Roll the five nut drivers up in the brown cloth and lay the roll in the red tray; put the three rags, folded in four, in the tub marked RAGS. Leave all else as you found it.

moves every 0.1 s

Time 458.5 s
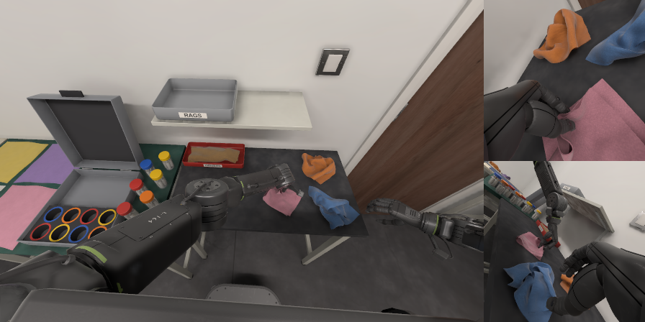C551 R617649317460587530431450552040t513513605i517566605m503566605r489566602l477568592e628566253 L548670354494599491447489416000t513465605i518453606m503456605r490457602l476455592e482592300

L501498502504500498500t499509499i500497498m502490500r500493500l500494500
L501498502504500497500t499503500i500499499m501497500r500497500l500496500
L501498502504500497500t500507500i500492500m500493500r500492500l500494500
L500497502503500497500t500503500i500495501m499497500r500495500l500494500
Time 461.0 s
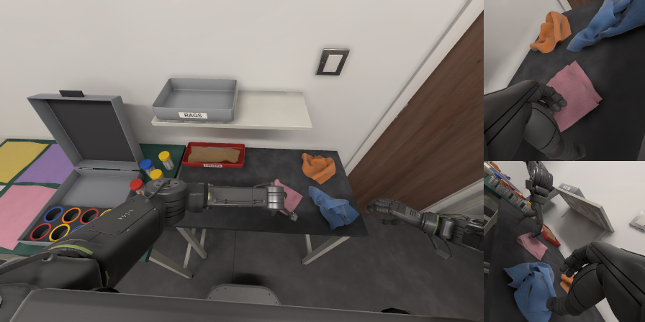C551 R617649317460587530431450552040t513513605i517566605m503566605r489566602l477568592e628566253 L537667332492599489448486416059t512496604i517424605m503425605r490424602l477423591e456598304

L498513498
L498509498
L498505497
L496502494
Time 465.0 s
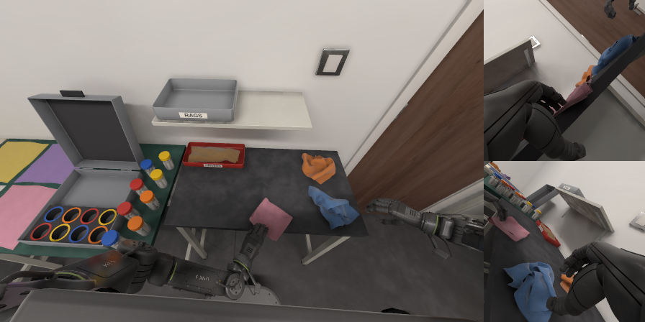C551 R617649317460587530431450552040t513513605i517566605m503566605r489566602l477568592e628566254 L521679307538569562464573442060t512497604i517423606m503424605r490424602l477423591e437620273

Li500502500
hold
L500500499
hold
Lt501496501i500503500m500504500r500503500l500502501
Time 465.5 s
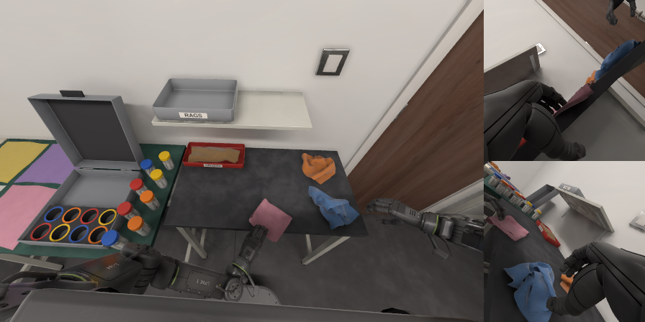C551 R617649317460587530431450552040t513513605i517566605m503566605r489566602l477568592e628566254 L521680307541564565465577446060t512497604i517424606m503424605r490424602l477423591e438621272

L500498499i500504500m500505500r500504500l500503501e498502495
L500497500t500494500r500505500l500505501e496502494
L499496500i500504500m500505500r500505500l500505500
L500495500i500507500m500507500r500505500
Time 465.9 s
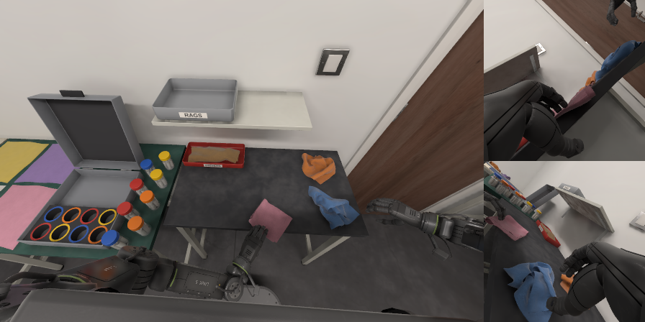C551 R617649317460587530431450552040t513513605i517566605m503566605r489566602l477568592e628566254 L521679307540564565465576446050t512490604i517428605m503428606r490429602l478429592e437621271

L500495501t500496500i500504500m500505500r500505500l499503500
L501494502t500493500i500506500m500507500r500507500l499505500
L501494503t500496500i500505500r500505500
L501495503t500495500i500507500m500507500r500507500l500506500
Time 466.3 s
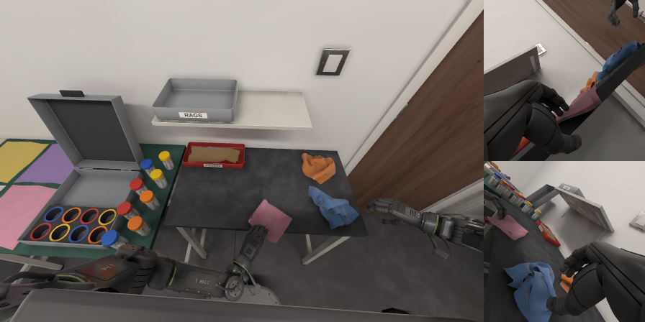C551 R617649317460587530431450552040t513513605i517566605m503566605r489566602l477568592e628566254 L522677308540565565465576446037t513485604i517435605m503435606r490436602l477434592e436621271

L501495502t500492500i500510500m500506500l500505500
L501495502t500494500i500507500m500508500r500507500l500507500
L501495502t500491500i500506500
L501496502t500495500i500506500m500508500r500507500l500507500
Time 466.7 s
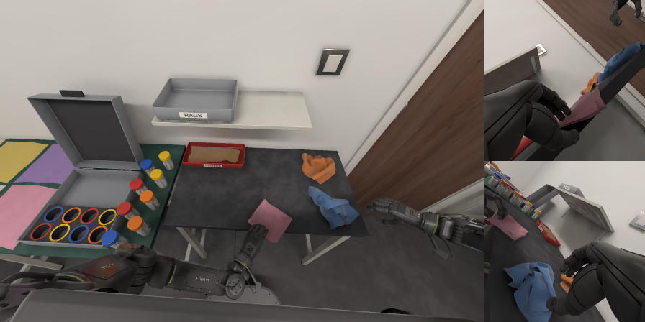C551 R617649317460587530431450552040t513513605i517566605m503566605r489566602l477568592e628566254 L523675309540565565465576446021t513477604i517444606m503444606r490443602l477441592e436620272

L501496502t500491500i500506500
L501495502t500497500i500506500m500506500r500505500l500506500
L501496502t500496500i500506500m500506500r500505500l500506500
L501497501t500496500i500506500m500506500r500505500l500506500
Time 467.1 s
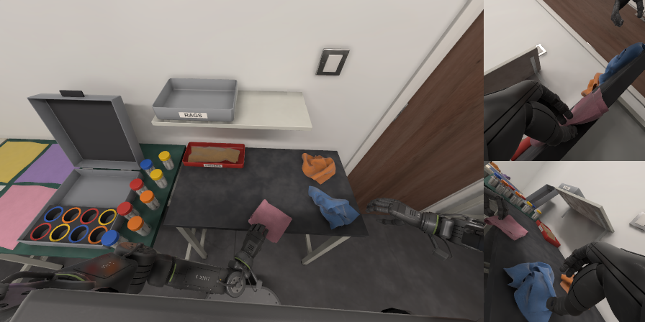C551 R617649317460587530431450552040t513513605i517566605m503566605r489566602l477568592e628566254 L523674310540565565465576446008t513472605i517451606m503451606r490450602l477449592e436620273

L500498501i500507500m500506500r500505500l500506500
Lt500495500i500507499m500507499r500505500l500506500
Lt500494500i500508498m500507499r500505500l500506500
Lt500492499i500508497m500508498r500505500l500506500
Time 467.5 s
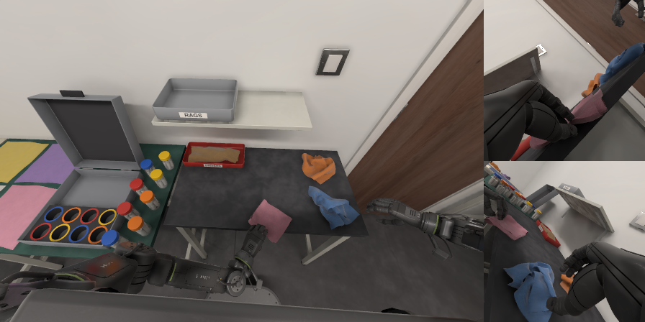C551 R617649317460587530431450552040t513513605i517566605m503566605r489566602l477568592e628566254 L523674310541564565465576446003t512471606i518455606m503455607r489455602l476456592e436620273

L499500499t501492498i500506498m500504498r500507500l500505500
Lt502482494i499510496m501507496
Lt503474489i498514494m501509495
Lt503472488i498516493m501510495
Lr501506497
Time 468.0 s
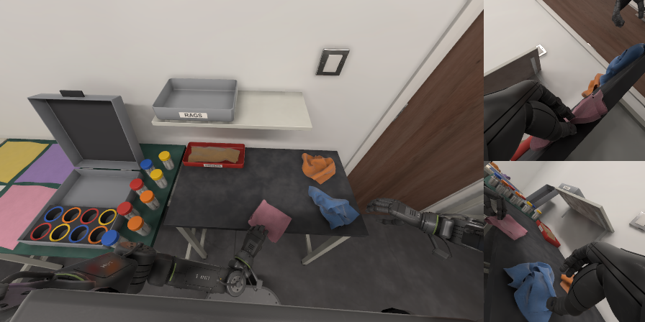C551 R617649317460587530431450552040t513513605i517566605m503566605r489566602l477568592e628566254 L523673310541564565465577446001t512469605i519456606m502456607r489459604l476460592e436620273

L500500500
L502491502
L504481504499499500500
L505472507498499501500
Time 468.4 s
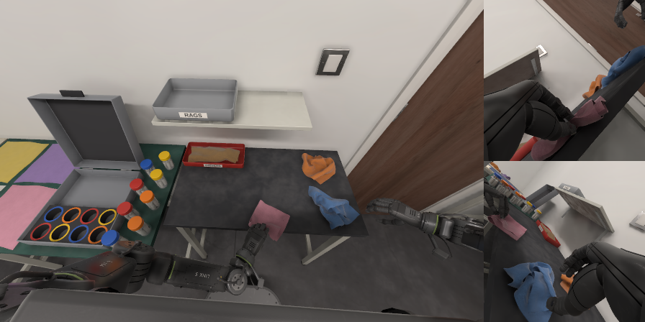C551 R617649317460587530431450552040t513513605i517566605m503566605r489566602l477568592e628566254 L524669311540565565465576445000t512469605i518456606m502457606r489463601l476460592e435619274

L505468508498498501500
L503464510498498501500e491492511
L501460512497497501500e490491513
L499455516497496501500e489490514
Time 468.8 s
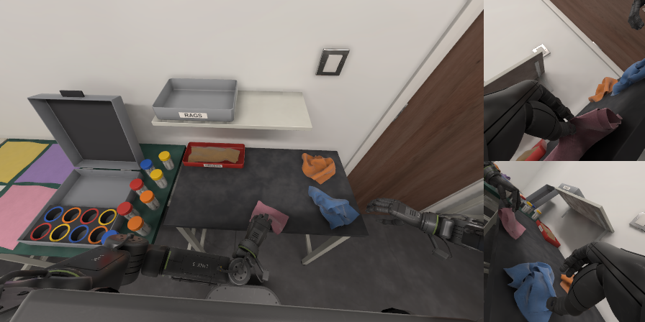C551 R617649317460587530431450552040t513513605i517566605m503566605r489566602l477568592e628566254 L526656315537568563466573441000t512469605i518456606m502457606r489464601l476460592e431617277

L496452518496496502500e489489514
L494449520496495502500e489488516
L491447521496495502500e490486517
L490448521496495502500e491490511
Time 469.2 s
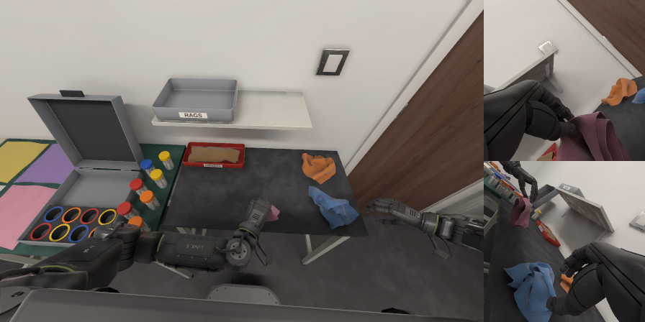C551 R617649317460587530431450552040t513513605i517566605m503566605r489566602l477568592e628566254 L523638323531573561467569435000t512469605i518456606m502457606r489464601l476460592e427613283

L488450520497495502500e492494505
L485452518497495502500e492498499
L482454517498496501500e492497499
L478455517498496501500e490498497
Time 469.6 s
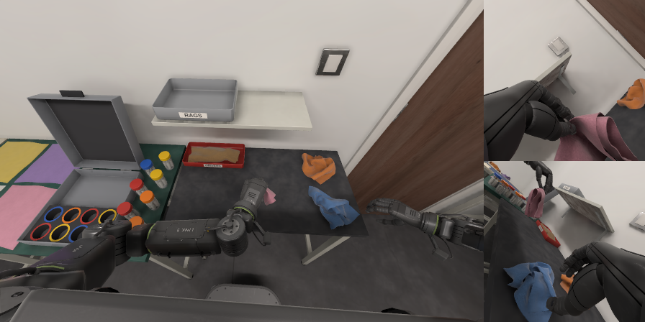C551 R617649317460587530431450552040t513513605i517566605m503566605r489566602l477568592e628566254 L518621330526576560469565431000t512469605i518456606m502457606r489464601l476460592e423611284

L474457518498496500500e488490506
L471457518498496500500e484483513
L469458518498496501500e482478517
L467458517498496501500e480476515
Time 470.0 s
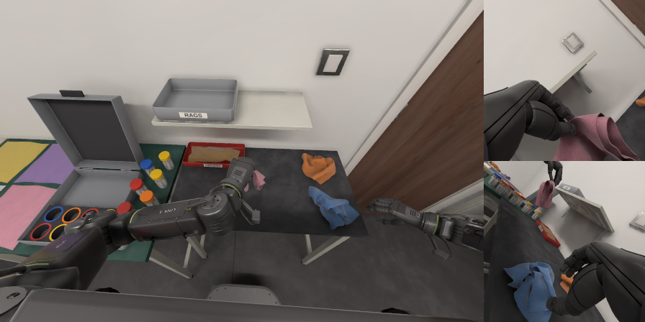C551 R617649317460587530431450552040t513513605i517566605m503566605r489566602l477568592e628566254 L508606336523578558472563427000t512469605i518456606m502457606r489464601l476460592e418605287

L465459517498496501500e479474513
L463459517498495501500e477472512
L463460517498496501500
L463460517498496501500
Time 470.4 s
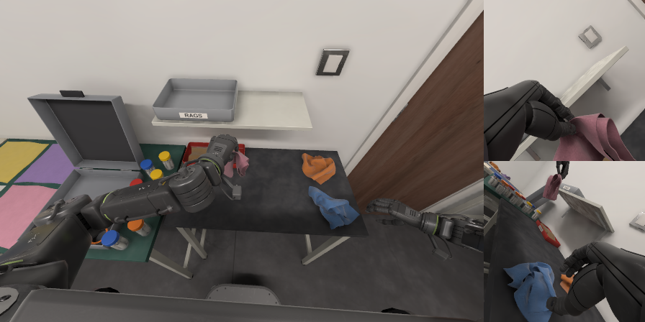C551 R617649317460587530431450552040t513513605i517566605m503566605r489566602l477568592e628566254 L495592343519580557475560424000t512469605i518456606m502457606r489464601l476460592e409596291

L463460518498496501500
L464460518498495501500
L464460518498495501500
L464459518497495501500e481465505
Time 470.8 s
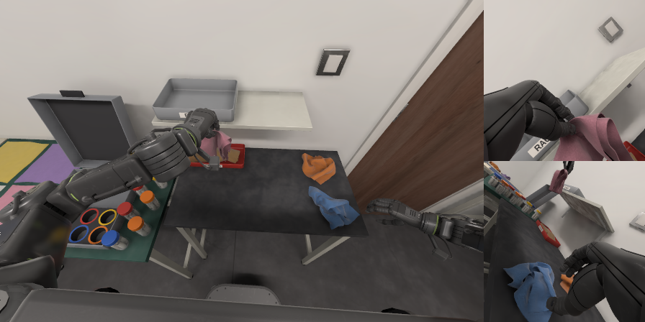C551 R618649317460587530431450552040t513513605i517566605m503566605r489566602l477568592e628566254 L482578350515582556479557421000t512469605i518456606m502457606r489464601l476460592e402585293

L463457518497494501500e476455504
L462454518497493501500e474445502
L461454518497493500500e474441496
L461455519497493500500e476443491
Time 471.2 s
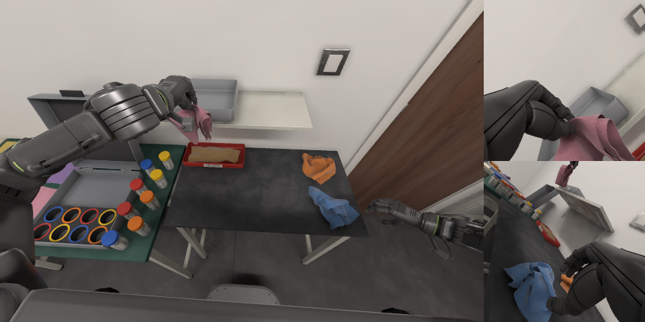C551 R618649317460587530431450552040t513513605i517566605m503566605r489566602l477568592e629566254 L469562357510584553485554417000t512469605i518456606m502457606r489464601l476460592e393567293

L462459519497494500500e482451489
L465465521497493500500e489461492
L470472523497493500500
L477479529498493501500
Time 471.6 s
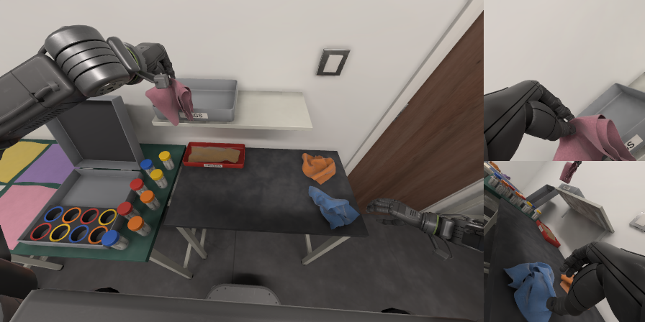C551 R618649317460587530431450552040t513513605i517566605m503566605r489566602l477568592e629566254 L458551364506586551491551414000t511469605i518456606m502457606r489464601l476460592e389552291

L482486536498493501500
L487491546499493500500
L491494554499492500500
L494496557499492500500
